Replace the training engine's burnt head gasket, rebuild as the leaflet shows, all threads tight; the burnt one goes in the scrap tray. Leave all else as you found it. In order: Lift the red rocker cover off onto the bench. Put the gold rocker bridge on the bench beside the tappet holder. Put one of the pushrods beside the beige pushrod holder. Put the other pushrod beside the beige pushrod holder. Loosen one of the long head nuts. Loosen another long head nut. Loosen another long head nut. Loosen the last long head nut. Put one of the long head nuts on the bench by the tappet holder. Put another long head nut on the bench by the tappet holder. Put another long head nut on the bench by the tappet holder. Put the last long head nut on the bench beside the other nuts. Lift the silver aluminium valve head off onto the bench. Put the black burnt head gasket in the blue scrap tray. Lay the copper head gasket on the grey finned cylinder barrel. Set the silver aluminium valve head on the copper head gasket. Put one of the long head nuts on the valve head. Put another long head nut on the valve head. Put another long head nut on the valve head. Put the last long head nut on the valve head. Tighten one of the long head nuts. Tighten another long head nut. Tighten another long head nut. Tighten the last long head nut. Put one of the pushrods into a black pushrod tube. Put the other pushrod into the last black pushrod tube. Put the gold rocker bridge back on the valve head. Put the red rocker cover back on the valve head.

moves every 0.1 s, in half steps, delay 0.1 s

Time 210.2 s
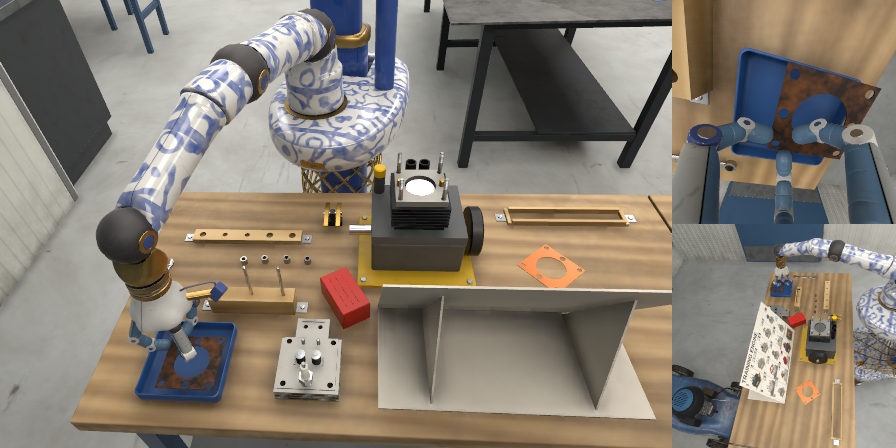C544 R421664354498600495468495405024t500478632i516509633m482510632e452583431

R495512508503502499500
R495520508503502499500
R497526505
R498526503
R499526502
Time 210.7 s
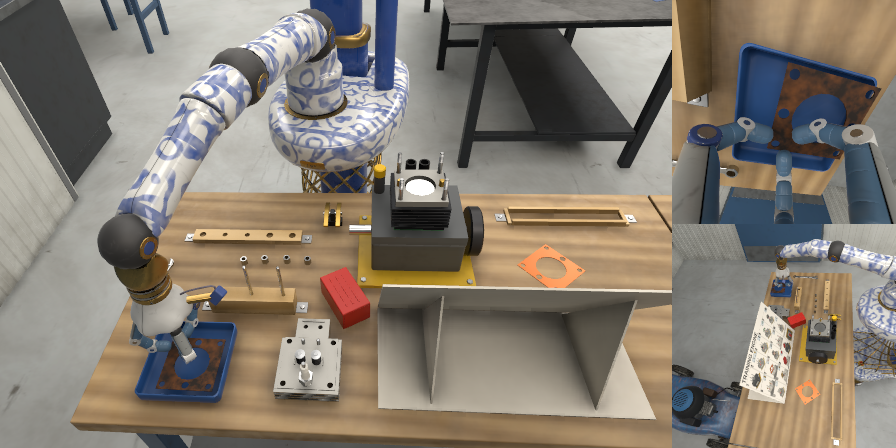C544 R420668356498600496467496406024t500478632i516509633m482510632e452585431

R500524500
R500520500
R500510500
hold
hold
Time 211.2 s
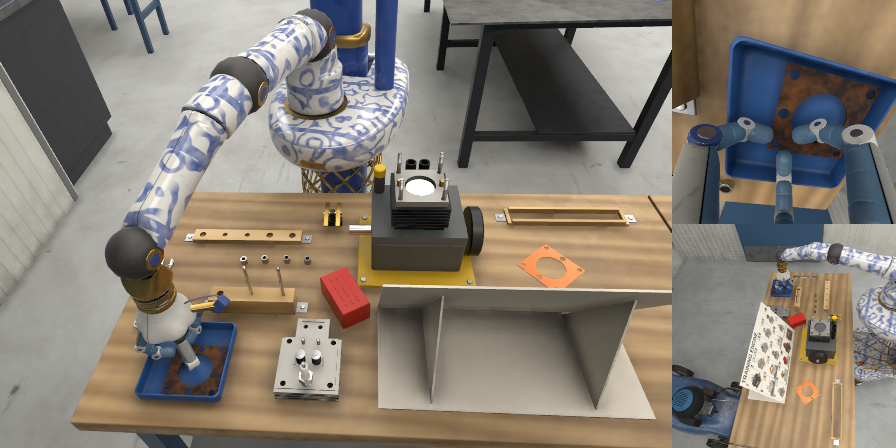C544 R420674356498600496467496406024t500478632i516509633m482510632e451588430

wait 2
R500500500
R500502500
R500504500
R500504500
R500504500
R500504500
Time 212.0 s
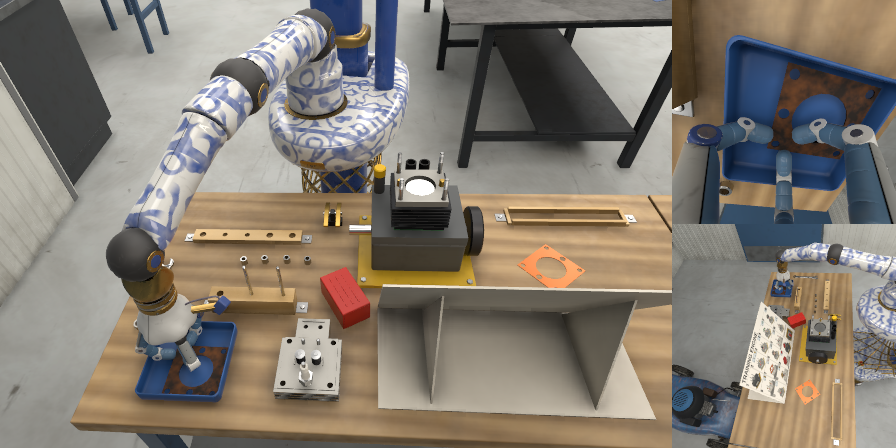C544 R420675356498600496467496406024t500478632i516509633m482510632e451589430

hold
R499504502
R499504502
R500498500
hold
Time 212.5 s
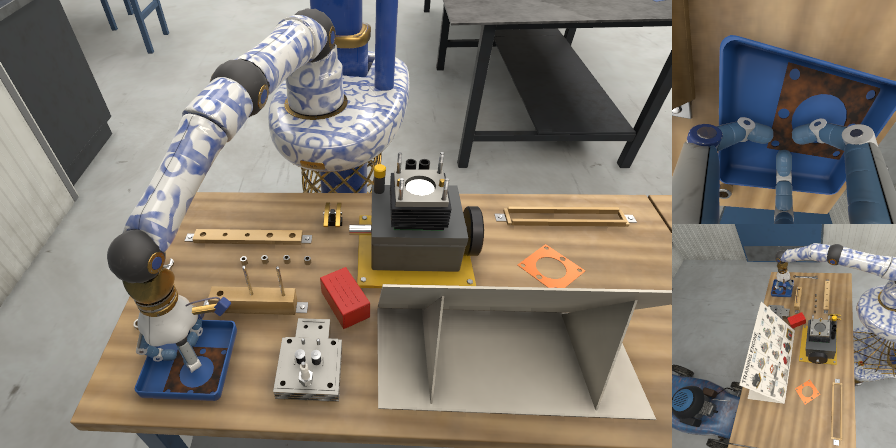C544 R420675356498600496467496406024t500478632i516509633m482510632e451589430

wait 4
R500498500
Rt500501499i495496497m502501499
Rt500501500i498499499m501500500
R500498500t500499500i501500500m499500500
Rt500498500i501501500m499501500
Rt500497500i502501500m498501500
Rt500497500i503502500m497502500
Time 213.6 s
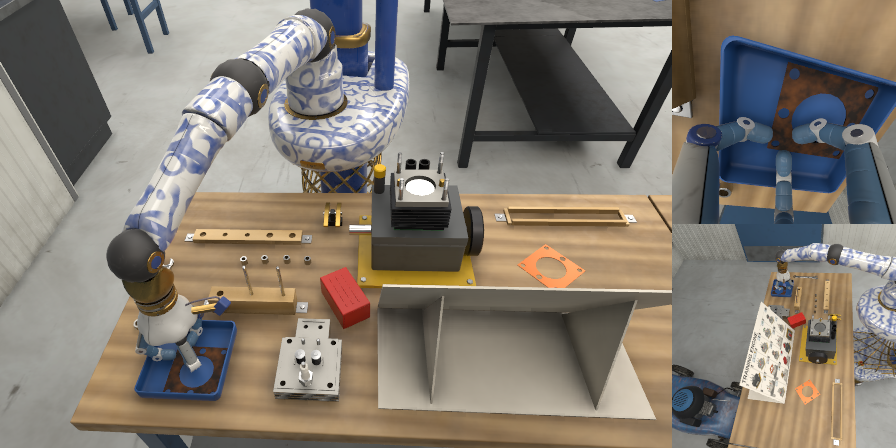C544 R420675356498600496467496406026t500477632i517509633m482510632e451589430

Ri503502500m497502500
Rt500498500m497502500
Rm497502500
hold
Rt500499500
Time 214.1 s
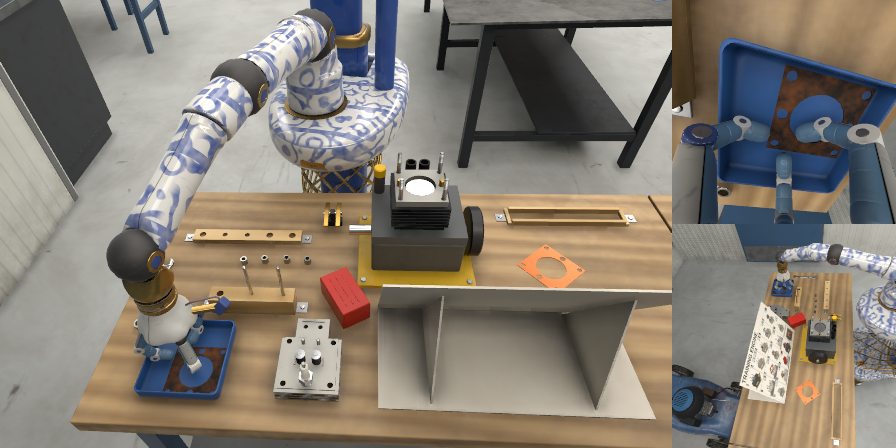C544 R420675356498600496467496406033t500474632i520511633m478513632e451589430

hold
Rt500499500
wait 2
R499488502
R500474500m500500501
R504452501t500501500i502501500m501500500
R512434503503498499500t500500501i503502500m499500500
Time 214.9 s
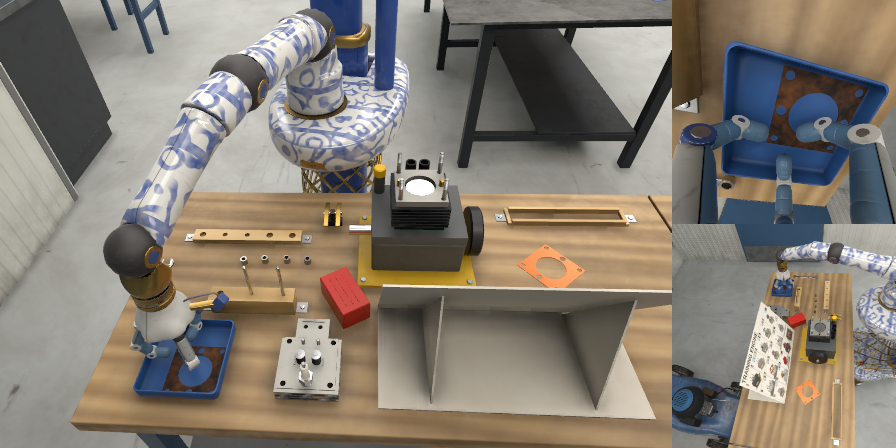C544 R420671356498600496467496406035t500473632i520512633m477513633e451587430

R536430511503494499500m499500500
R562438519503488499500
R586444525503482499500
R594446528506480499500
R598448529506480499500
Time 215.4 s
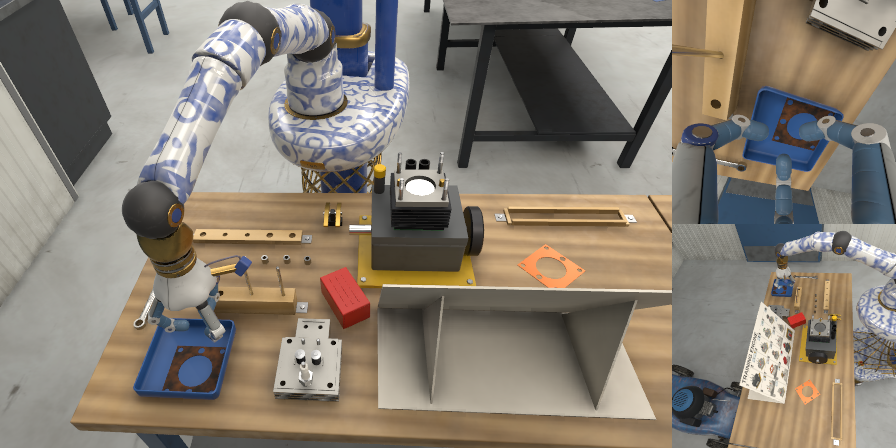C544 R434655360499600497476497403037t500473633i523513633m477513633e459568434

R602450531506480499500
R605454530506480499500
R605458530503480499500
R606464531503478499500
R605466533503478499500
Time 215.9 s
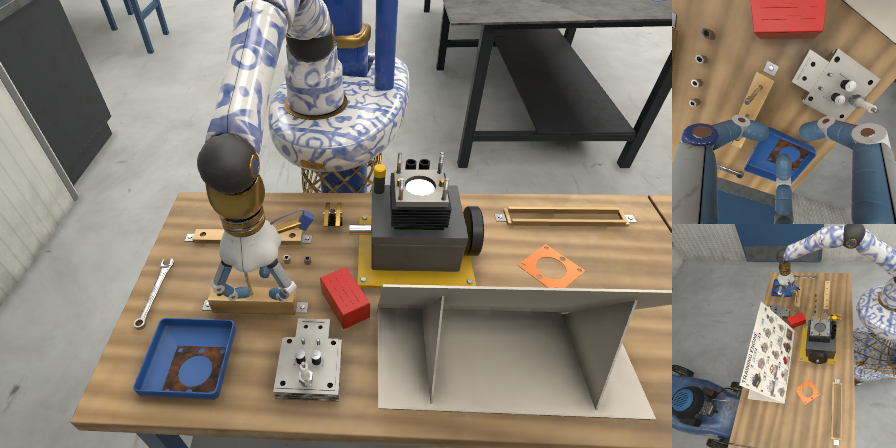C544 R460643368500600500494500400037t500473633i523513633m477513633e472550441

R606466531503478499500
R606464531500480500500
R605464533500480500500
R605466533501480498500
R606466531503478499500
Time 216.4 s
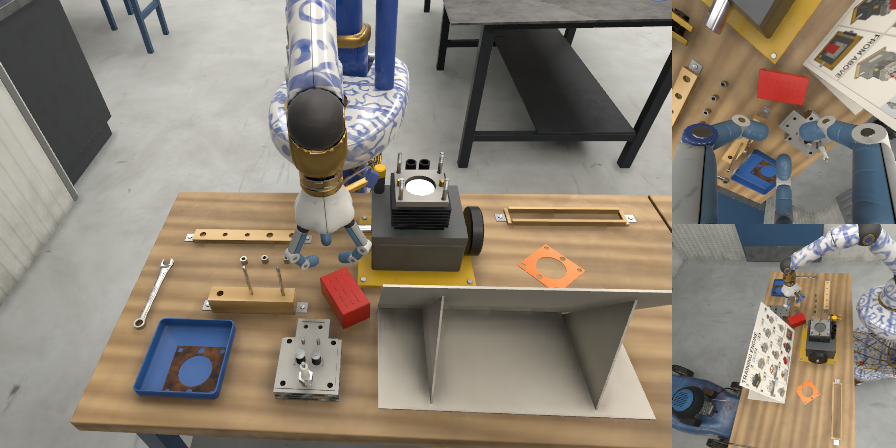C544 R488634377499600500513500401037t500473633i523513633m477513633e484539450

R606466531503478499500
R605466533501478498500
R603466532500480500500
R603466532500480500500
R605466530500480500500
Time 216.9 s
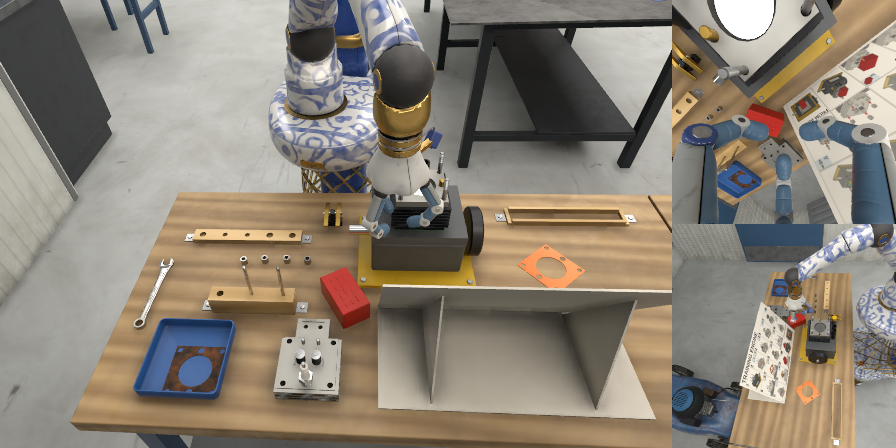C544 R518625386499600500533500406037t500473633i523513633m477513633e495534459

R605466530501480498500
R603468532501480498500
R591476529501482498500
R576486523500484500500
R554500516500488500500
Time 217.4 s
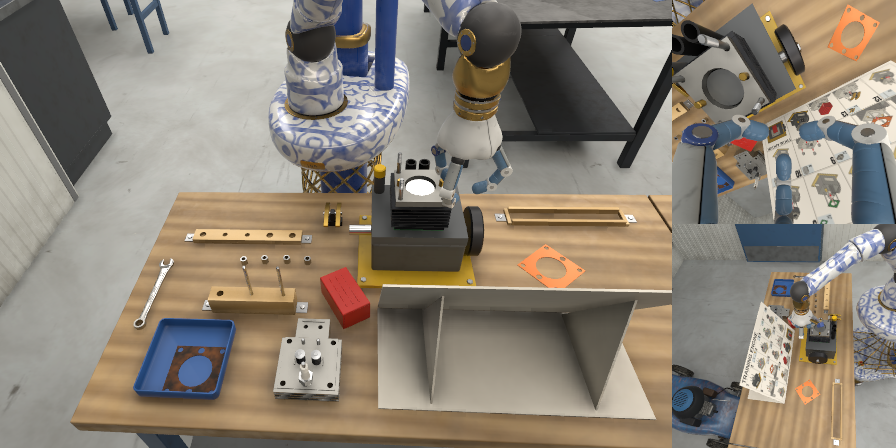C544 R541618393500600500547500412037t500473633i523513633m477513633e502534461

R542514513500492500500
R543530514501492498500
R554544516501490498500
R566558519500486500500
R576570523500484500500
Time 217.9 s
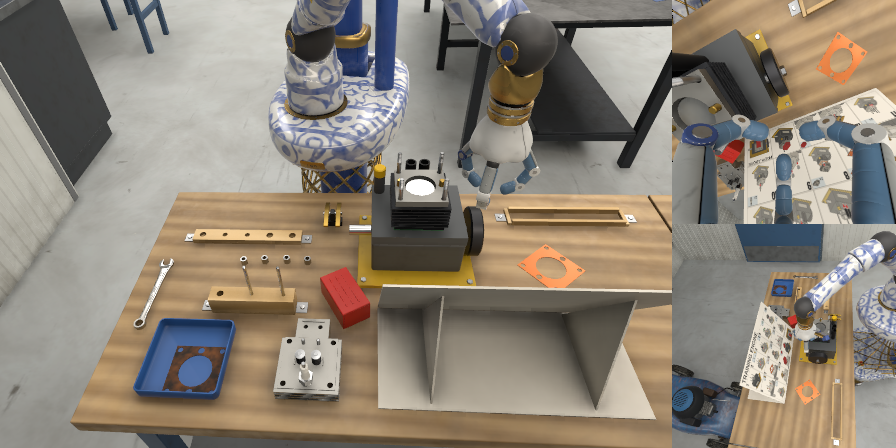C544 R554625397499600501555501417037t500473633i523513633m477513633e508538460

R583574526500484500500
R583574526498484499500
R583574526499484497500
R582574525499484497500
R582574525498484499500
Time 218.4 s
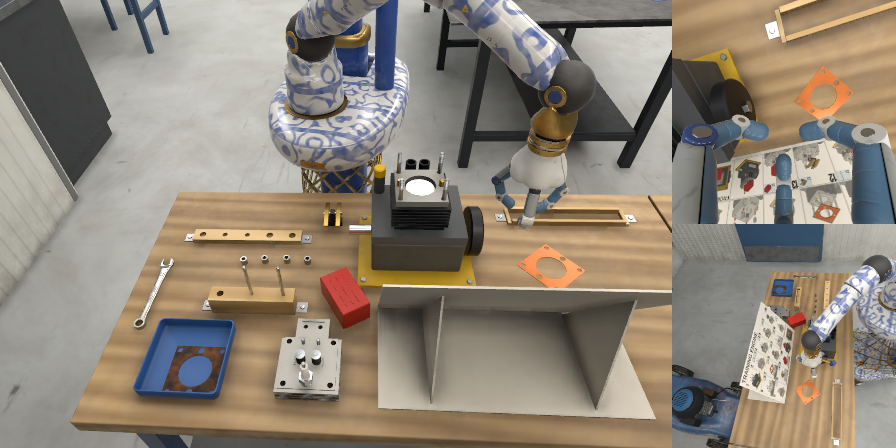C544 R578646404499600501568501427037t500473633i523513633m477513633e524554456

R582572525498484499500
R574566522499486497500
R563556517499488497500
R544538512498490499500
R526524508498494499500
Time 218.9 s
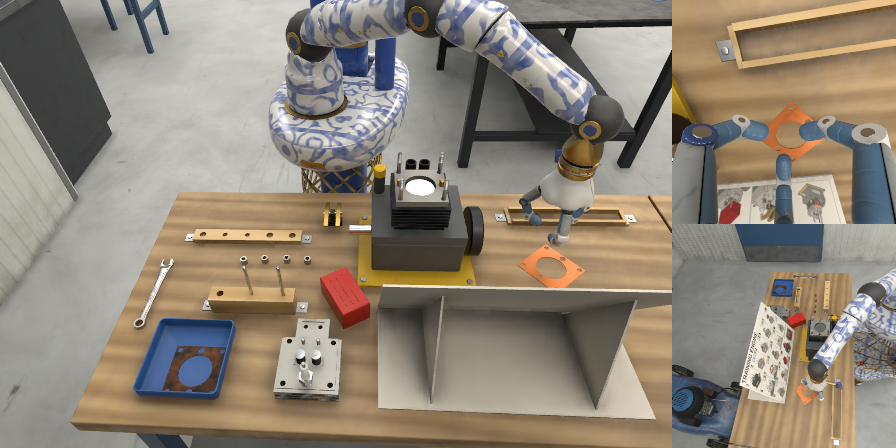C544 R595661409499600501576501435037t500473633i523513633m477513633e534568456

R512510503
hold
hold
hold
R498508496500498500500
R497518493
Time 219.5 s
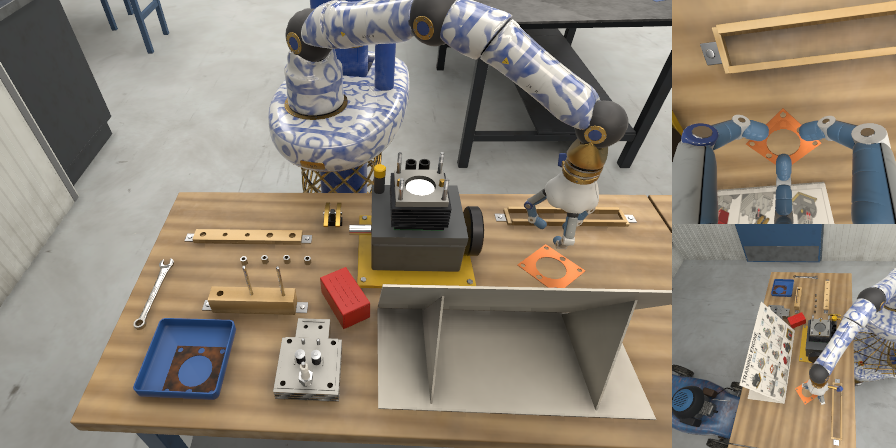C544 R597663410499600500577500437037t500473633i523513633m477513633e537572456

R496528492501498498500
R496534492
R498538496
R500538500
R499530502
